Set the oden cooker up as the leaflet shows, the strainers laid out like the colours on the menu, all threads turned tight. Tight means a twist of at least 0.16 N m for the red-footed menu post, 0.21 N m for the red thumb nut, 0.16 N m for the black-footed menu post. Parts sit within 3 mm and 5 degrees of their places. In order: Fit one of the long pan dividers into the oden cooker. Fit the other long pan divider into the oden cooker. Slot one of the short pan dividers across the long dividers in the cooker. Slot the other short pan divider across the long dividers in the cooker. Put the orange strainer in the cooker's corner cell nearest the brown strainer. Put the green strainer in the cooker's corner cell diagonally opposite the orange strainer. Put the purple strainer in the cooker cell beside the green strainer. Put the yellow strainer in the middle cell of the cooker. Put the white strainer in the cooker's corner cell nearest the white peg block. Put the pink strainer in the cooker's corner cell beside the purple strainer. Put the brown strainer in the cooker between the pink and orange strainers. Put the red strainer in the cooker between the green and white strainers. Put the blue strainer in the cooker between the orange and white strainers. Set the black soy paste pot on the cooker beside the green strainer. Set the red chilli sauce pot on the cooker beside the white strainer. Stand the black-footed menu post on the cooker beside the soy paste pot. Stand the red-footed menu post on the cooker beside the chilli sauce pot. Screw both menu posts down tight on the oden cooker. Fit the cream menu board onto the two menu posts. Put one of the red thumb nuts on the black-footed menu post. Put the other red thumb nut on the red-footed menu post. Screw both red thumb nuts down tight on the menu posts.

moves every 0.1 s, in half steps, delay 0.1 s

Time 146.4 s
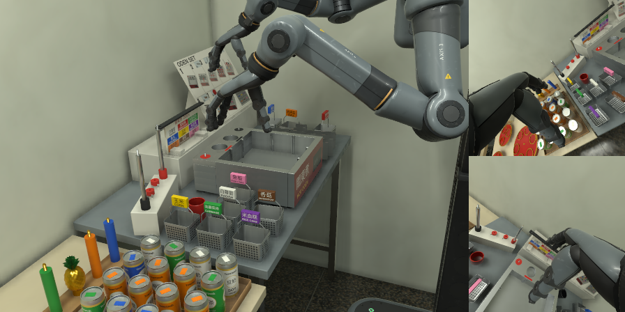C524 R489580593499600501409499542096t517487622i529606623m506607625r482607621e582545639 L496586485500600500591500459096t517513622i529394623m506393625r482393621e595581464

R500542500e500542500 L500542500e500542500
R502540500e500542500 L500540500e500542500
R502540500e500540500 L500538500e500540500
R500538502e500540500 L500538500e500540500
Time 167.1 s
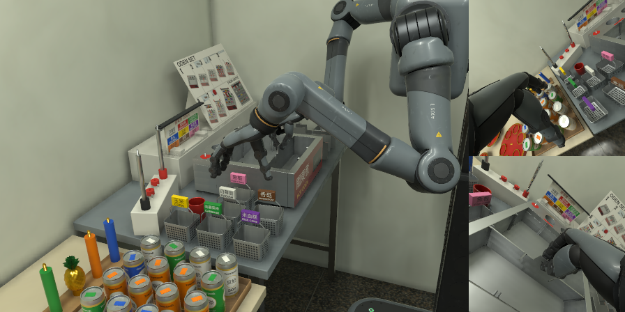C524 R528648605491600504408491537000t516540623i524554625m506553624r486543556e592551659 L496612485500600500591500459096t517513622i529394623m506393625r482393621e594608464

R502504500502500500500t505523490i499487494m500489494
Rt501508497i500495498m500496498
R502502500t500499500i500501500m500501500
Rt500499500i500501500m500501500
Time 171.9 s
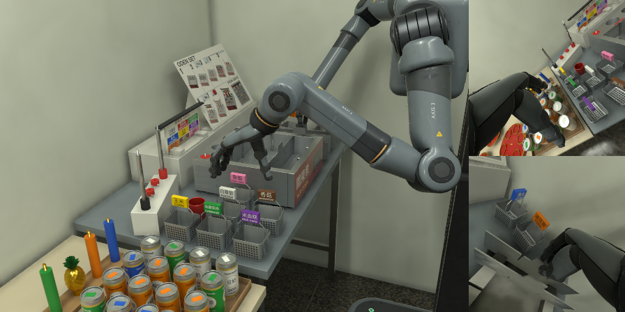C524 R556660684500600500532500595006t517535624i524557625m506559625r487540567e614551669 L496612485500600500591500459096t517513622i529394623m506393625r482393621e594607464

Rt500505500i499494499m500494500
Rt500505500m500494500
Rt500506498i500496499m500498499
Rt502518493i499491496m500493495r500500497
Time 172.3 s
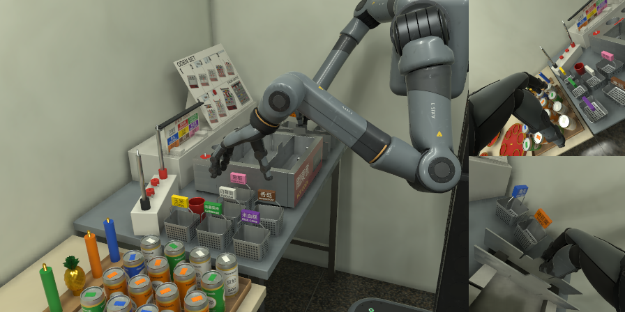C524 R556661683500600500532500595000t517538624i524553625m506554625r487540567e614551669 L496612485500600500591500459096t517513622i529394623m506393625r482393621e594607464

Rt504528486i499485493m500488492
Rt504530485i499483492m500487492r500500497
Rt504530485i499482492m500486492r500500497
Rr500500497
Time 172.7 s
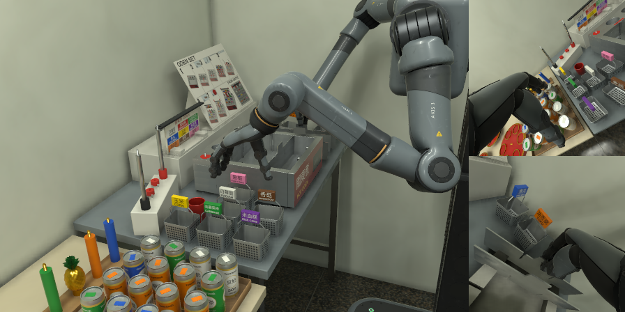C524 R556661684500600500532500595000t516540623i524553625m506553624r487540563e614551669 L496612485500600500591500459096t517513622i529394623m506393625r482393621e594607464

Rr500500497
Rt505529485r500500497
R498496500
Rr500501497
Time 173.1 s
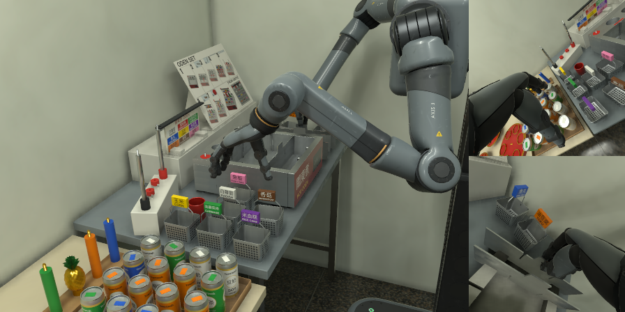C524 R556661684500600500532500595000t516540623i524553625m506553624r487540559e614551669 L496612485500600500591500459096t517513622i529394623m506393625r482393621e594607464

hold
hold
R500462498r500501499
R500422498e520452512
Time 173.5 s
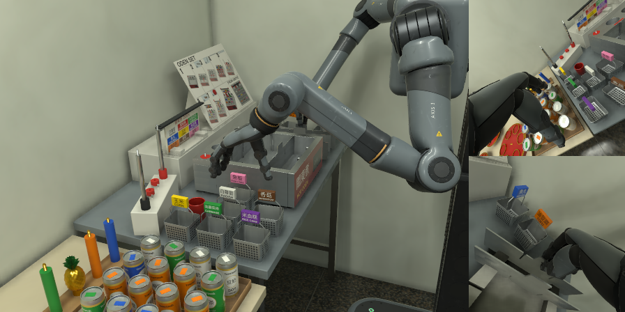C524 R556658684500600500532500595000t516540623i524553625m506553624r487542557e615550670 L496612485500600500591500459096t517513622i529394623m506393625r482393621e594607464

R498394494500498500500e528434514
R494378486500494500500e536434510 Le500500498
R480380468500482500500e534442506
R464398448500468502500e520452502
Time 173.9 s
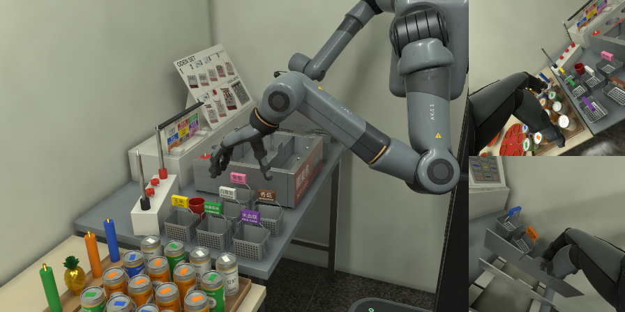C524 R553634680500600500526500597000t517540623i524553625m506553624r487542557e622536672 L496612485500600500591500459096t517513622i529394623m506393625r482393621e594607464

R454432430500456502500e502476498
R448462422502452502500e484490496
R446484418502450502500t505529486i498481491m500487493r500501500e472500494
R446492420502450502500e466504492
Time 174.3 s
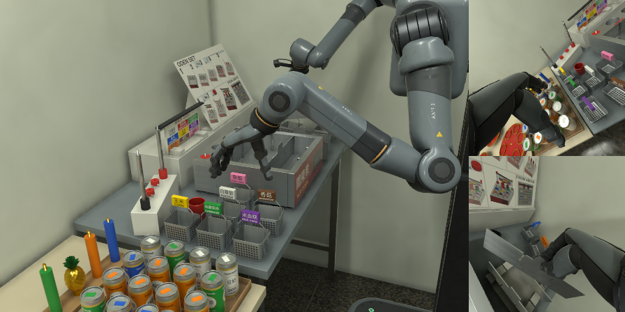C524 R542624664498600502491498600000t517540623i524553625m506553624r486542557e619533671 L496612485500600500591500459096t517513622i529394623m506393625r482393621e594607464

R448498420502450502500e466510492
R448498422502450502500e464510490
R448498420502450502500e464508490
R446496420504450502500e460504488
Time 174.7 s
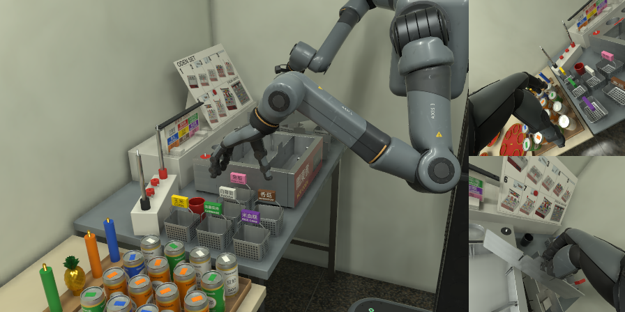C524 R531624646496600503454496589000t517540623i524553625m506553624r486543557e611535669 L496612485500600500591500459096t517513622i529394623m506393625r482393621e594607464

R446496420504450504500e458506486 Le504496502
R446498420502450502500e460508484 Le502502502
R448500418502450502500e460506482
R448496420504450502500e458504478
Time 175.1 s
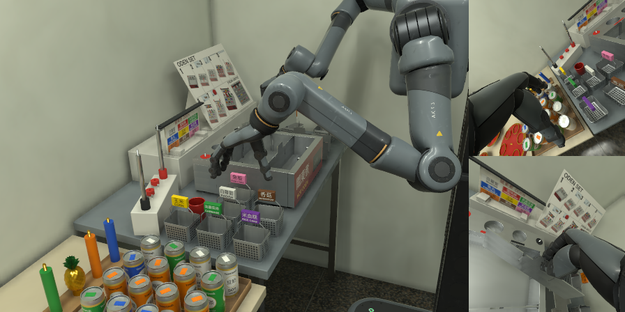C524 R518624628494600504424493565000t517540623i524553625m506553624r486543557e602537665 L496613485500600500591500459096t517513622i529394623m506393625r482393621e594607464

R450496424504454502500e460504478
R456498434504460502500e464506478
R472508456502472502500e476506486
R488516480500486502500
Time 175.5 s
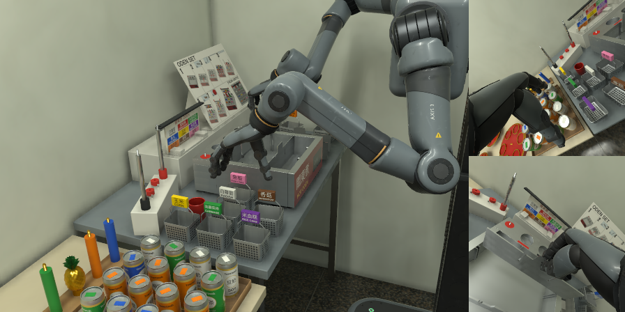C524 R509625614492600505408490539000t517540623i524553625m506553624r486543557e594538661 L496612485500600500591500459096t517513622i529394623m506393625r482393621e594607464

R498514496
hold
hold
R502496500
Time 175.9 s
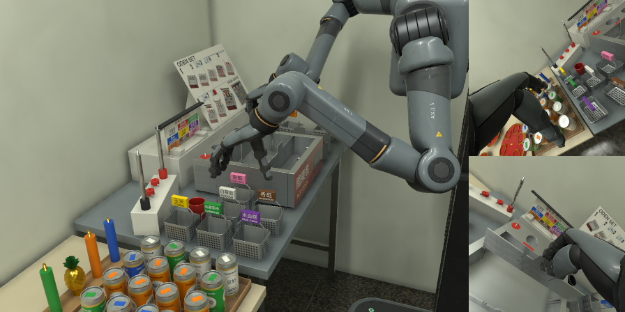C524 R509627614491600505408490537000t517540623i524553625m506553624r486543557e593539660 L496612485500600500591500459096t517513622i529394623m506393625r482393621e594607464

hold
hold
hold
hold
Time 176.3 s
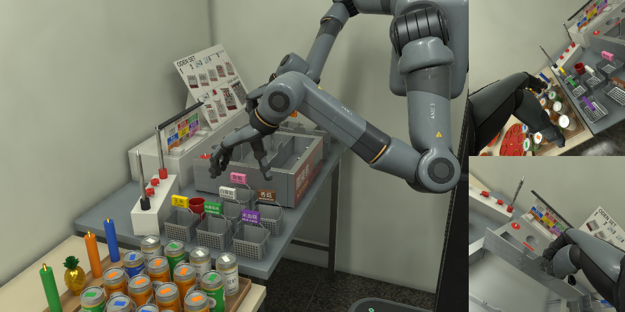C524 R509627614491600504408490537000t517540623i524553625m506553624r486543557e593539660 L496612485500600500591500459096t517513622i529394623m506393625r482393621e594607464

hold
R500498500
hold
R502498500
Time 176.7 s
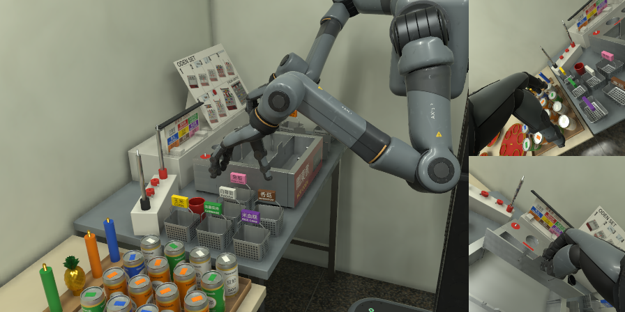C524 R509627614491600504408490537000t517540623i524553625m506553624r486543557e593539660 L496612485500600500591500459096t517513622i529394623m506393625r482393621e594607464

hold
hold
hold
R500502500498504500500t506529485i498480490m500488493
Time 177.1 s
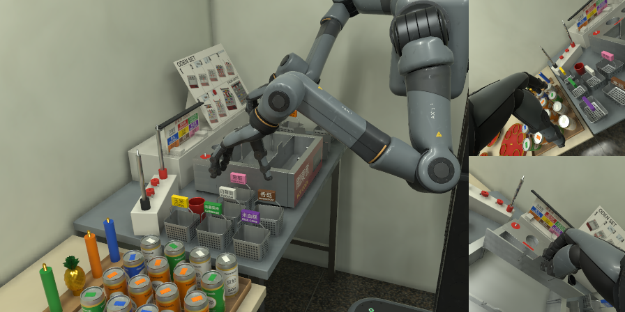C524 R509627614491600504408490537000t517540623i524553625m506553624r486543557e593539660 L496612485500600500591500459096t517513622i529394623m506393625r482393621e594607464

R500506502498506500500
R500508500498506500500
R500508498
R502506498
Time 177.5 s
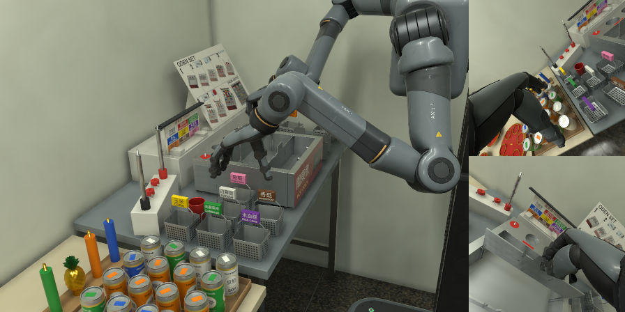C524 R509630614491600503409491541000t517540623i524553625m506553624r486543557e593541660 L496612485500600500591500459096t517513622i529394623m506393625r482393621e594607464

R502506500
R500508500
R500508500
R502504500
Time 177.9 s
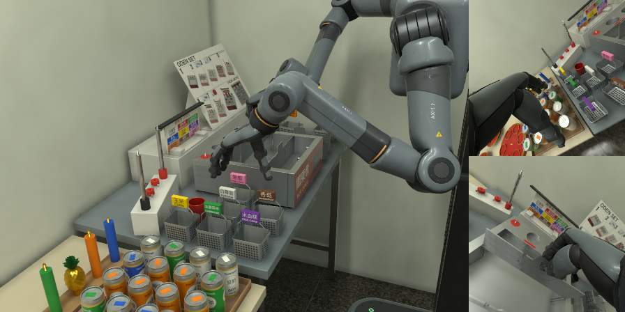C524 R509632614491600503409491541000t517540623i524552625m506553624r486543557e592543660 L496612485500600500591500459096t517513622i529394623m506393625r482393621e594607464

R502500500
hold
hold
R500514500
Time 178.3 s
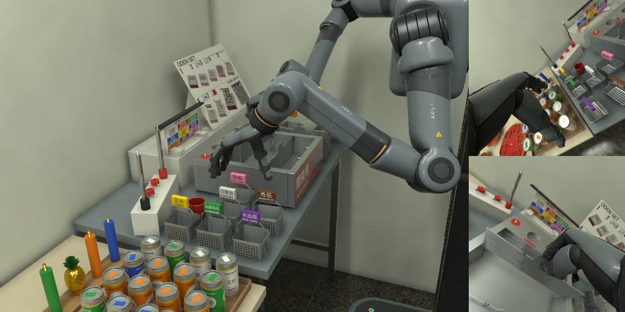C524 R509632614491600503409491541000t517540623i524552625m506553624r486543557e592543660 L496612485500600500591500459096t517513622i529394623m506393625r482393621e594607464

R500534500
R502542500e490526490
R502540500e494524492
R500538498e492526490
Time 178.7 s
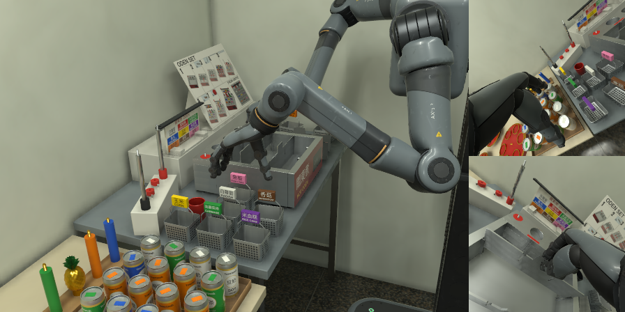C524 R509641614492600503409491541000t517540623i524552625m506553624r486543557e591548658 L496612485500600500591500459096t517513622i529394623m506393625r482393621e594607464

R502538500e496526492
R502530500e496524492
R502520500e496514494
R500510500
